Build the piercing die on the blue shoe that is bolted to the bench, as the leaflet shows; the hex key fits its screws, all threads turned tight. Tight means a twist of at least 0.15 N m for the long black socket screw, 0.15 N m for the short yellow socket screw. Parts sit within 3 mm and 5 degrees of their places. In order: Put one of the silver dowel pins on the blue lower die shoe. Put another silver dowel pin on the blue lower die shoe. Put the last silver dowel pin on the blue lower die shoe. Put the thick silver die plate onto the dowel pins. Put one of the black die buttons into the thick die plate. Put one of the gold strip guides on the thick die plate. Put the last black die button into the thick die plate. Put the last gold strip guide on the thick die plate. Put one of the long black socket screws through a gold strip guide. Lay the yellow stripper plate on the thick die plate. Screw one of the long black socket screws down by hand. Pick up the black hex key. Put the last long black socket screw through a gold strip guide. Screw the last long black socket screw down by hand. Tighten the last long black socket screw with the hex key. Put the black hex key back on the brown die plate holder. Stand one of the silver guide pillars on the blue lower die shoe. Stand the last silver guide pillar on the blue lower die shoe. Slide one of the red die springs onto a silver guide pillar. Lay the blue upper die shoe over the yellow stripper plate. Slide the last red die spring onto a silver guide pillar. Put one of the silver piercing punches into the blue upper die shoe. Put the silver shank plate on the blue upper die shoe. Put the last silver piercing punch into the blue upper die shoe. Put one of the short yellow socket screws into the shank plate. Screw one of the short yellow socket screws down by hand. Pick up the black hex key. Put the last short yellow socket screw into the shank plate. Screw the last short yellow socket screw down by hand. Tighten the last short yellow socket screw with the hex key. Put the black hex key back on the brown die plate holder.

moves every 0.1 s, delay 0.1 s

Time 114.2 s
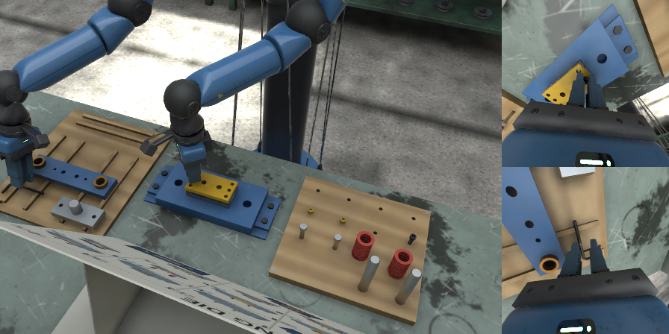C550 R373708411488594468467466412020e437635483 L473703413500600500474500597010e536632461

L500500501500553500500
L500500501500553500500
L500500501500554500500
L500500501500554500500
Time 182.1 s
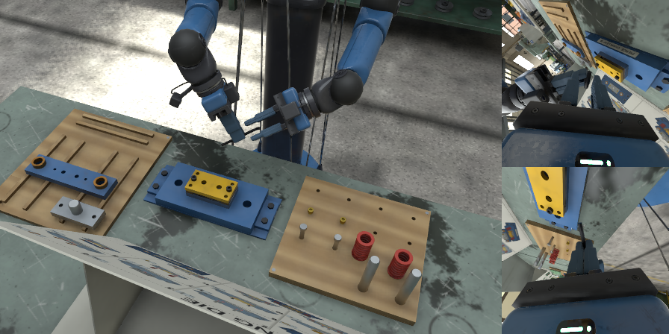C550 R500686428545586475496530595005e475651521 L505683431411542484541560431023e587649514

hold
L500499501500500500500
hold
hold
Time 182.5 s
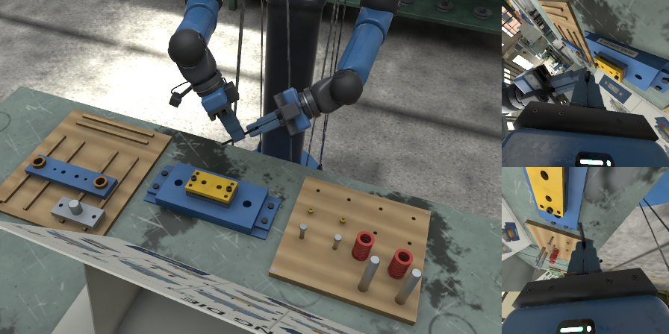C550 R500686428545585475496530595005e475651521 L505683431411543483542559431005e587649514

hold
L499500501
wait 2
R501499500500500500517
hold
R500499500
R499498500
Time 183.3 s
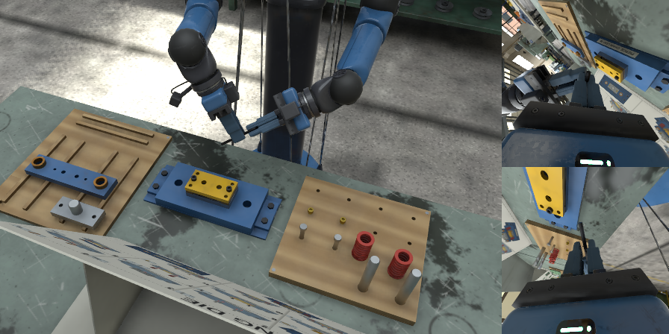C550 R500686428545586475496530595021e475651521 L505683431411542483541560431005e587649514

R497493502
R495489503
R493487504
R492487505 L500499499500500499500
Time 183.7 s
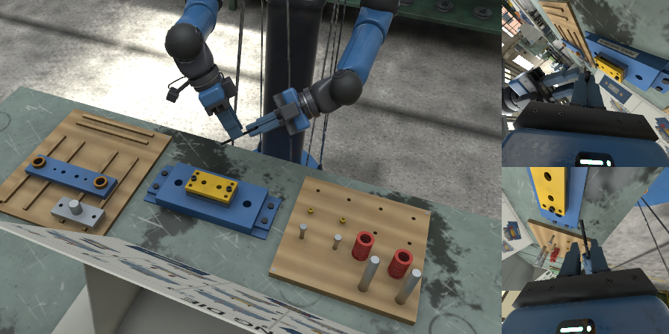C550 R498682429545586475496530595022e475651522 L504683431411542483541560431005e587649514

R487493505 L496499497501499496500
R480499505 L491500495503499493500
R471502507 L486501493504499488500
R464503509 L483501490505498485500
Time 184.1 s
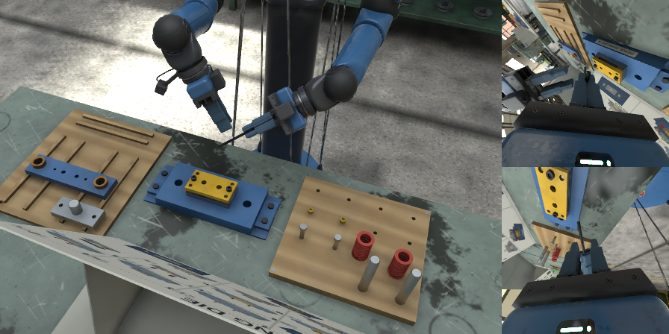C550 R490680432545585475496530595022e475651522 L502683429415550484547558433005e587649511

R459504510 L482499489506497483500
R456504511 L482499489506498483500
R455504511 L482499489506498483500
R456504511 L482499490506497483500
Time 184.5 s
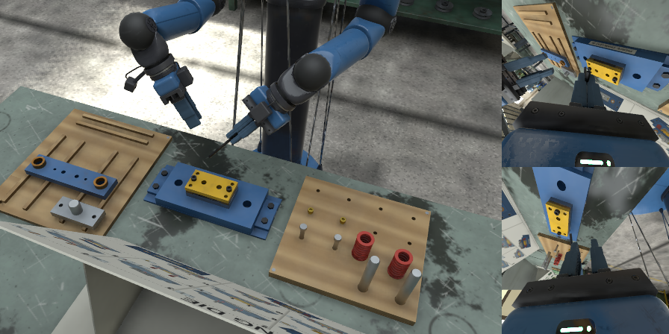C550 R472681436546585475496530595022e476651522 L494683424431571487563549440005e582651499

R460504510 L485499491506494485500
R465503509 L487499491507490487500
R474502507 L488499492507488488500
R483501505 L489499493507487489500
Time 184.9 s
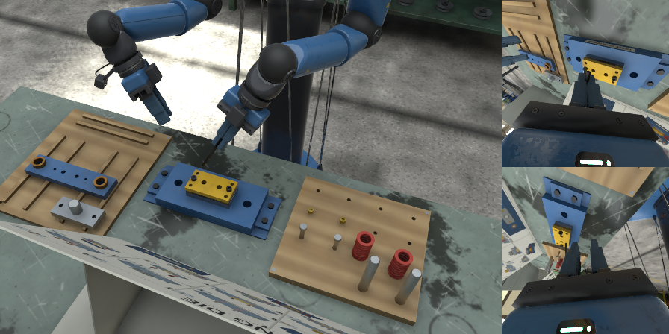C550 R455683440546585475496530595022e474651519 L487683420450586488579539453005e571650486

R492501502 L490499493507487489500
L489498493507488488500
L489498493508488488500
L489498494508488489500
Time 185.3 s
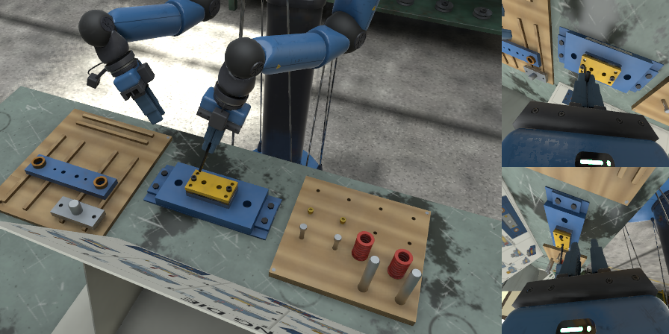C550 R452683441546585475496530595022e473651517 L482683417469595490592528474005e559646476

L489498494507488489500
L490498494506487489500
L489498494505487490500
L489499494505487490500
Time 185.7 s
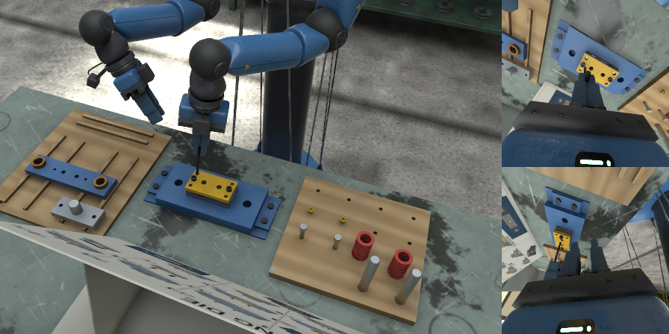C550 R452683441545586475496530595022e473651517 L477682414487599496599513495005e547640467

L491500494503488492500
L493500496501491495500
L496500498501494497500
L498500499501497498500
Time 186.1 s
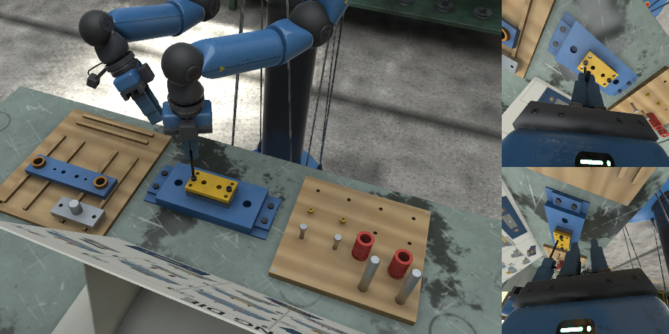C550 R452683441545586475496530595022e473651517 L474682412498600499599502512005e537633462

L499500500500499499500
hold
hold
hold
hold
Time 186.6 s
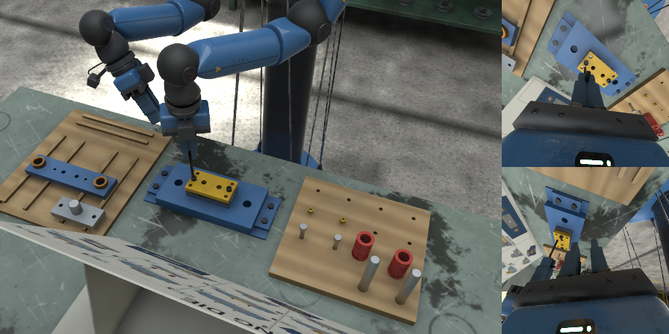C550 R452683441545586475496530595022e473651517 L473682411500600500599500513005e536631461

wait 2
L500501503
L500502505
L500502505
L500501504
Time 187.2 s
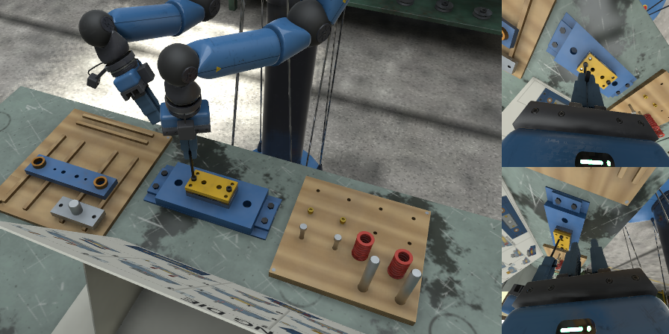C550 R452683441545586475496530595022e473651517 L473683413500600500599500513005e536632462

L500501502
L500502501
L500502500
L500502500
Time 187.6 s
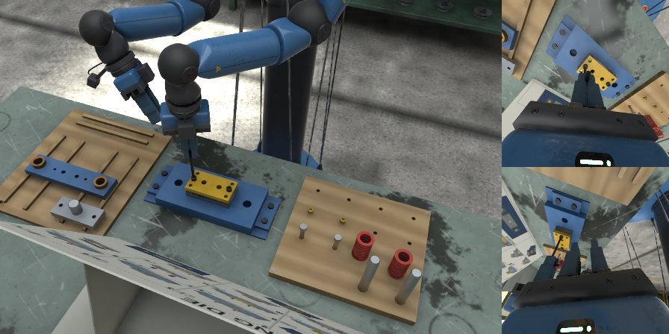C550 R452683441545586475496530595022e473651517 L473684414500600500599500513005e536632462

L500502500500499500500
L500502500
L500501500500500500500
hold
hold
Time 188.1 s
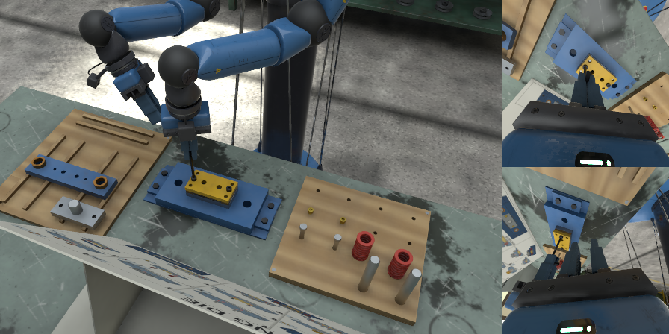C550 R452683441545586475496530595022e473651517 L473685414500600500599500514005e536632462

L499501501
L499500501
hold
L499500500
L499500499
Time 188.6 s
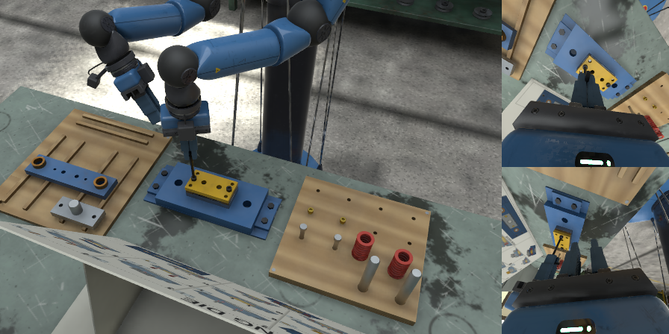C550 R452683441545586475496530595022e473651517 L473685414500600499599500514005e536632462

L500500499
L501500500
hold
L501500501
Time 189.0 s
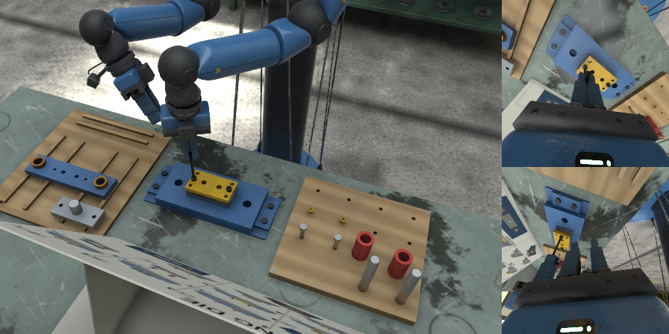C550 R452683441545586475496530595022e473651517 L473685414500600500599500514005e536632462

L500500502
L499500502
L499500501501501500500
L499500500501506500500
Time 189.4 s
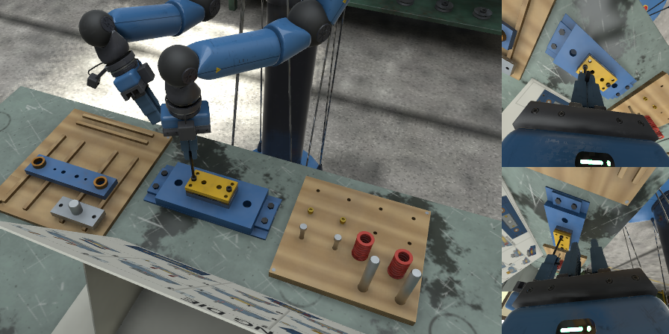C550 R452683441545586475496530595022e473651517 L473685414500600499599500514005e536633463

L500501500501512500500
L501501500500514501500
L501501500500514501500
L500501500500514500500
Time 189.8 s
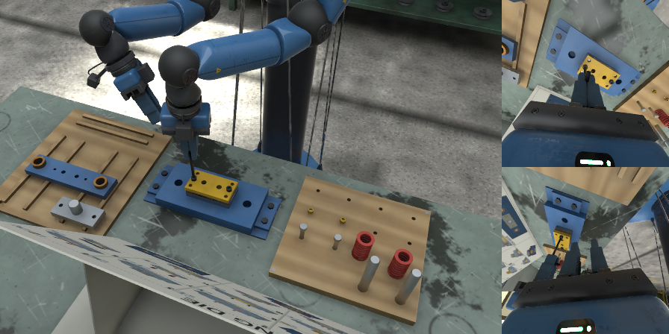C550 R452683441545586475496530595022e473651517 L473685414500600499600500497005e536633462

L500501500500514500500
L500502500500515500500
L500502500501515500500
L501502500501514501500
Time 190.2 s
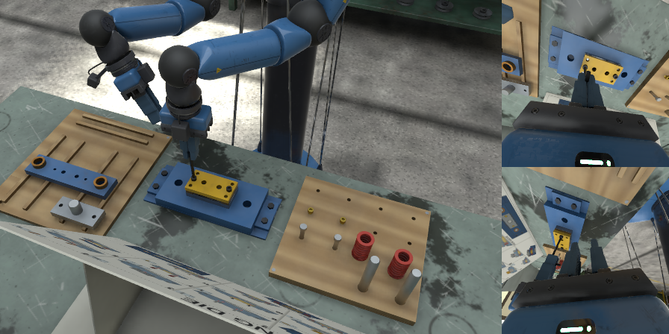C550 R452683441545586475496530595022e473651517 L473685414500600500597500474005e536633462

R499500500 L501502500500514501500
L500502500500514500500
L500501500500514500500
L500501500500515500500
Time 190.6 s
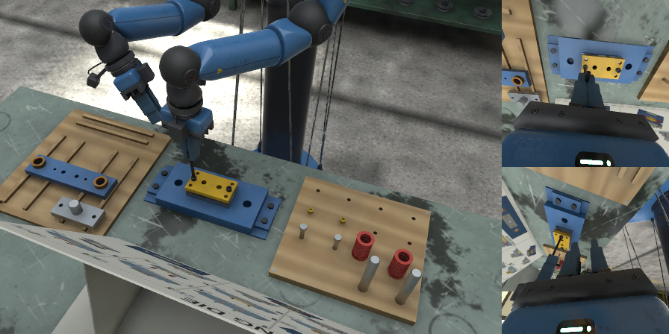C550 R452683441545586475496530595022e473651517 L474685414500600500589500455005e537633462

L500501500500515500500
L500501500500514500500
L501501500500514501500
L501500500500514501500
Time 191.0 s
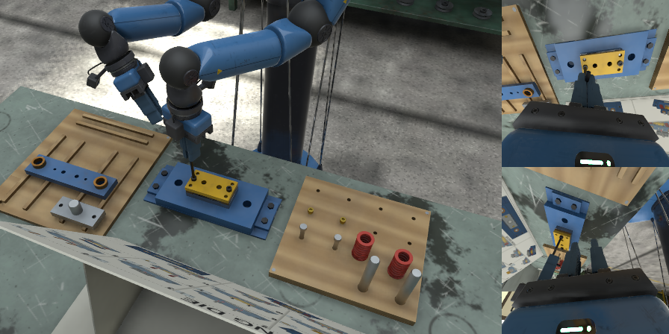C550 R452683441545586475496530595022e473651517 L474685413500600500577500436005e537633462

L500500500500514500500
L500500500500514500500
L500500500500514500500
L500500500501511500500
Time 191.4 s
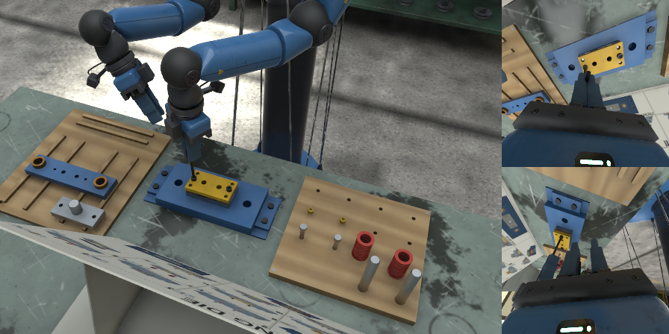C550 R452683441545586475496530595022e473651517 L474685413500600500561500421005e537633462

L500500500501507500500
L500500500500505500500
L500500500500505500500
L500500500500505500500
